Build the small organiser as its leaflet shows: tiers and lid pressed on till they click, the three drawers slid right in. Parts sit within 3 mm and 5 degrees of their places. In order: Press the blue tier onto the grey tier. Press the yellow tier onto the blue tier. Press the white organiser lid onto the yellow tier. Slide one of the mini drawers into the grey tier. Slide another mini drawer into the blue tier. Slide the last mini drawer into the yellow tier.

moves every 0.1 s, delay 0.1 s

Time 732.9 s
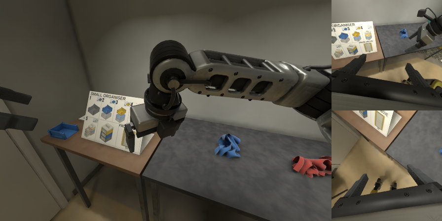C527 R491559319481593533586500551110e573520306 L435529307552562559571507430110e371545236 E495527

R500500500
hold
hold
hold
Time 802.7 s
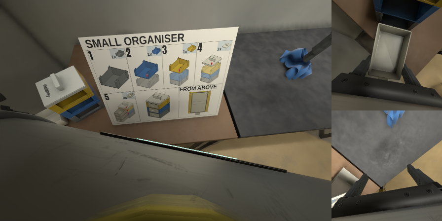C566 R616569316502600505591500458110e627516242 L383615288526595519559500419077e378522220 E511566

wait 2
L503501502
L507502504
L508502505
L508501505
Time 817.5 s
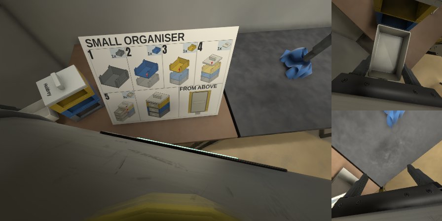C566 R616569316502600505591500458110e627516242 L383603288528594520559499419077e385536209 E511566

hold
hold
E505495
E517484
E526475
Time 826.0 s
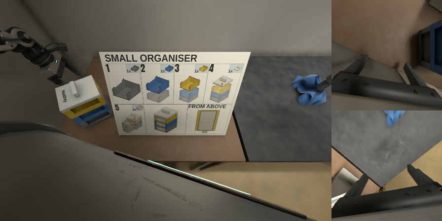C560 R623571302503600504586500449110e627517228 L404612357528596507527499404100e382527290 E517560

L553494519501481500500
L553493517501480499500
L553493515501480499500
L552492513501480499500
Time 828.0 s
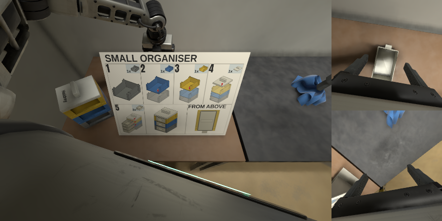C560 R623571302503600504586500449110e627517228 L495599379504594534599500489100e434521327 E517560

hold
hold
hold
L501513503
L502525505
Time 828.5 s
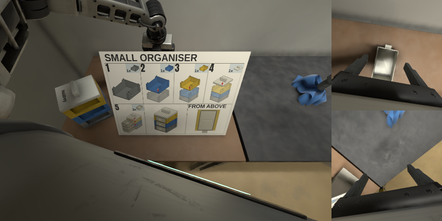C560 R623571302503600504586500449110e627517228 L495599379504594534599500488100e435522328 E517560

L501531505
L501528506
L501526505
L501523504
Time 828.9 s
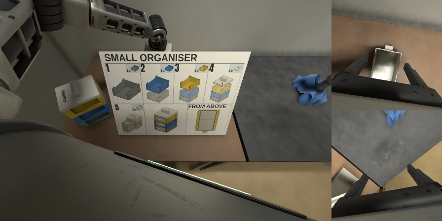C560 R623571302503600504586500449110e627517228 L495612382504594534599500488100e439529328 E517560

L500516503
L500508501
hold
hold
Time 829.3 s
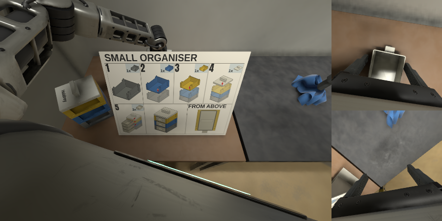C560 R623571302503600504586500449110e627517228 L495618383504594534599500488100e440532328 E517560

hold
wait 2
L500500500500500500460
L500500500500500500460
L500500500500500500460
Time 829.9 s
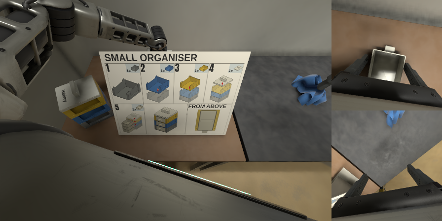C560 R623571302503600504586500449110e627517228 L495618383504594534599500488077e440532328 E517560

L500500500500500500490
L500492500500500500490
L500478500500499500490
L498468499500496500500
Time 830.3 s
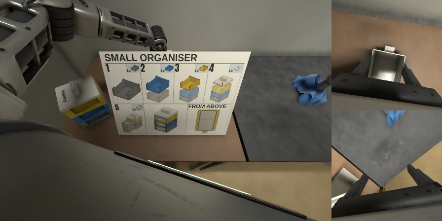C560 R623571302503600504586500449110e627517228 L495616382504594534599500488077e439530328 E517560

L493468496499490500500
L488476494499484500500
L487486493499481500500e496486499
L486492493499481500500e496491499
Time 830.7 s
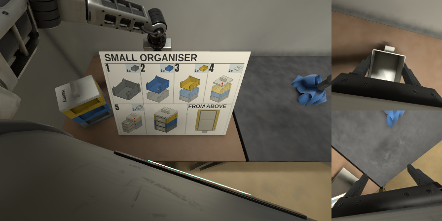C560 R623571302503600504586500449110e627517228 L492604381498594534600500506077e436523328 E517560

L486494493500481500500e498494500
L486494493500480500500
L486493493499480500500
L485492492499480500500
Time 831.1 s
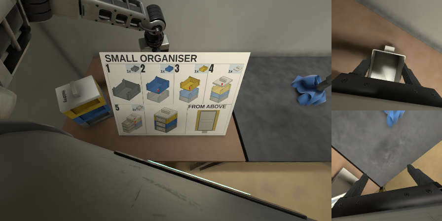C560 R623571302503600504586500449110e627517228 L486601378489594532594499534077e434521327 E517560

L484491493499481500500
L483488494500481500500
L481486495500480500500
L479484496499480500500
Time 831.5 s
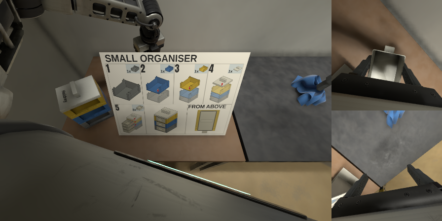C560 R623571302503600504586500449110e627517228 L479597375481594527580499560077e430519326 E517560

L477482498499480500500
L474478500500480501500
L471475501500481501500
L468470503500481501500
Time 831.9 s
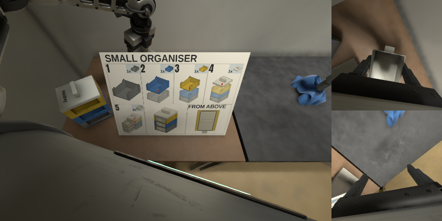C560 R623571302503600504586500449110e627517228 L468588374474594519559500581077e425515324 E517560

L465466505500480501500
L463464506500480501500
L462463506500481501500e488484491
L466466506500483501500
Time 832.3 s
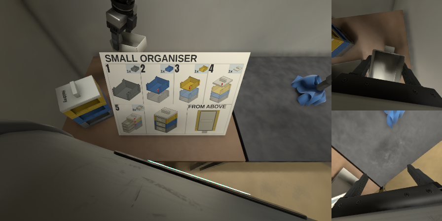C560 R623571302503600504586500449110e627517228 L453574377468594511533500595077e418509321 E517560

L474473505500487501500
L484484503500492501500
L493493501
L498498500500499500500
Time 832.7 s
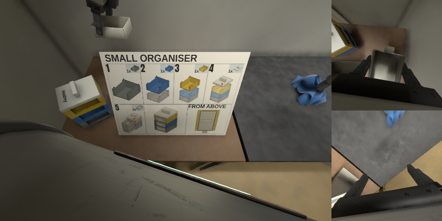C560 R623571302503600504586500449110e627517228 L443564378466594505516500599077e417506319 E517560

L500500500
hold
hold
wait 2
B493500505
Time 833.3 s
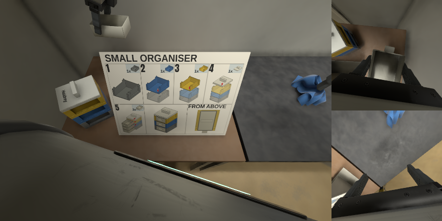C560 R623571302503600504586500449110e627517228 L443564378466594505516500599077e417506319 E517560

B482500512
B469499521
L498498497501500500500 B458499529
R499499499 B449499535
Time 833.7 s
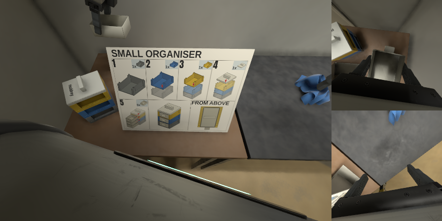C560 R623571302503600504586500449110e626517227 L443564378466594505516500599077e414506315 E517560

B442498540
L499499499 B437497543
L499499499 B435497544
R500500500 B437498543
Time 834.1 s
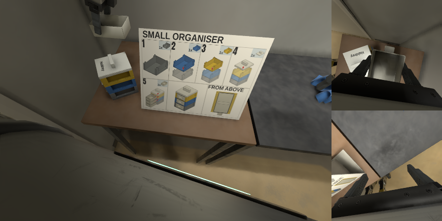C560 R623571302503600504586500449110e626517227 L443564378466594506516500599077e414506314 E517560

B441498541
B447498537
R501501500 B455498531
L502500500 B466499523
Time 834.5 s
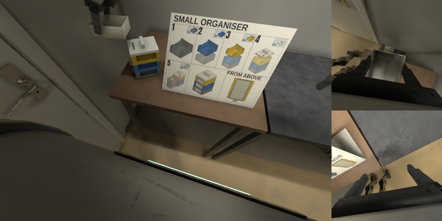C560 R623571302503600504586500449110e627517227 L443564378466594506516500599077e415506316 E517560

B478500515
R502501501 L502501503 B491500507
hold
hold
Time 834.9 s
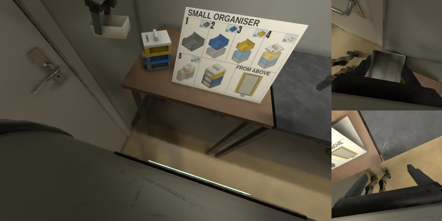C560 R623571302503600504586500449110e627517228 L443564379466594506516500599077e417506320 E517560

hold
hold
hold
hold
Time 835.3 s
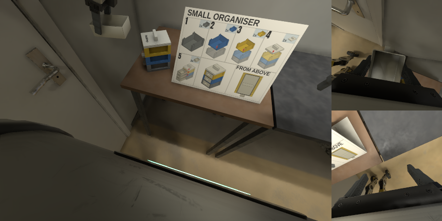C560 R623571302503600504586500449110e627517228 L443564379466594506516500599077e417506319 E517560

L500511504500495500500
L499524508500490500500
L498536512500486500500
L499541514500483500500
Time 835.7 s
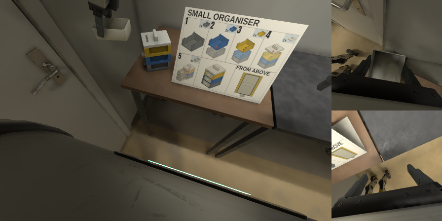C560 R623571302503600504586500449110e627517228 L443570381466594502506500600077e421511322 E517560

L500543513500483500500
L501540513501485500500
L505533510501490500500
L509524506500495500500
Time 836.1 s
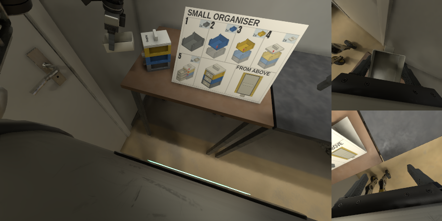C560 R623571302503600504586500449110e627517228 L443588386466594494482500598077e431522327 E517560

L509514503500498500500
L505506502
hold
hold
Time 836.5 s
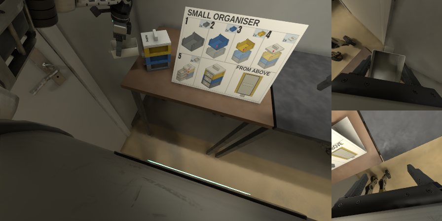C560 R623571302503600504586500449110e627517228 L446594388466594493479500598077e435525328 E517560

hold
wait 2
L505501501
L509502502
L511502502
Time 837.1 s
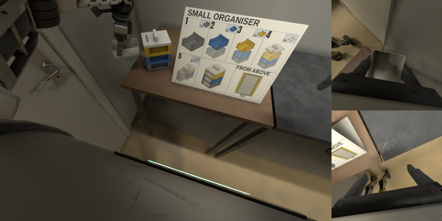C560 R623571302503600504586500449110e627517228 L448594388466594493480500598077e438525328 E517560

L509501502501500500500
L508500501
L507500501
L507500502
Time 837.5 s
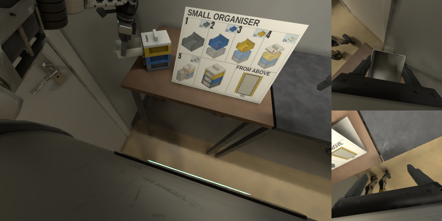C560 R623571302503600504586500449110e627517228 L451594389466594493480499598077e440526329 E517560

L506500502
L506499501
L507499501
L509500502
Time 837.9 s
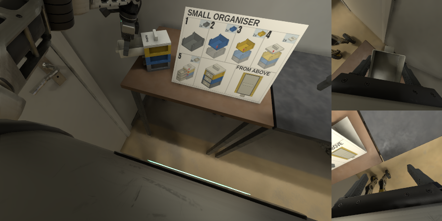C560 R623571302503600504586500449110e627517228 L454594389466594493480500598077e444526329 E517560

L511501503
L513500503
L515500503
L516500503
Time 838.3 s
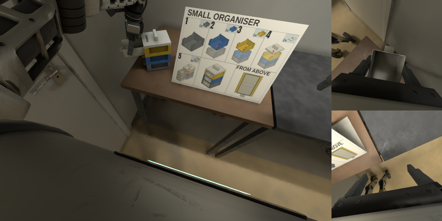C560 R623571302503600504586500449110e627517228 L459594390466594493479500598077e451529329 E517560

L515500503
L509500502
hold
hold
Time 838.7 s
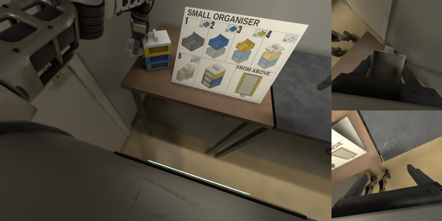C560 R623571302503600504586500449110e627517228 L464594391466594493480500598077e458531328 E517560

hold
hold
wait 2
L500500501500500500523
hold
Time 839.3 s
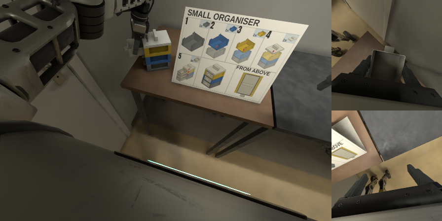C560 R623571302503600504586500449110e627517228 L463594391466594493479499598089e458531328 E517560

hold
hold
L500500499500500499500
L497501499501500495500
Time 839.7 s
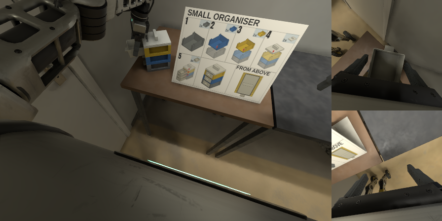C560 R623571302503600504586500449110e627517228 L464594391467594493480500598100e458531328 E517560

L493502499502500490500
L489503498503500486500
L488503497503500483500
L488502497504500482500
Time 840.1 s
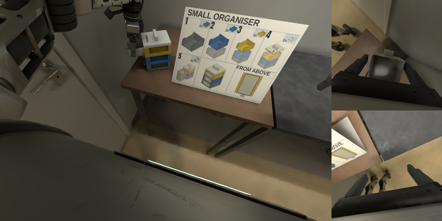C560 R623571302503600504586500449110e627517228 L460595391485599497480500598100e438526328 E517560

L489503497504500481500
L489503497503500481500
L488503498503500483500
L490502498503500486500
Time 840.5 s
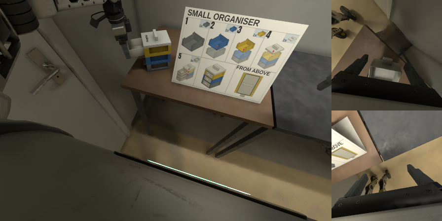C560 R623571302503600504586500449110e627517228 L455597390512599502480500598100e420527324 E517560

L493501499502500489500
L497500499501500494500
L499500500
hold
